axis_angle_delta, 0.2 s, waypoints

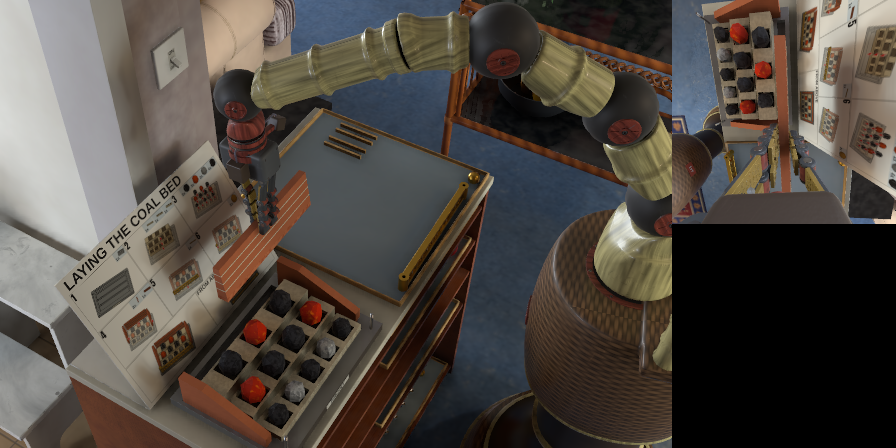R 717 148 233, -7 0 -100, 97 -25 -7, 15. Base. Camera 297 1135 1369, 18 -65 -73, -96 -28 1

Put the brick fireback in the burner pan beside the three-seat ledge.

position: 1.3 5.7 0.3; rotation: 0.67 0.75 0.00 1.1; gripper: 0.0
base: 0.0 0.0 0.0
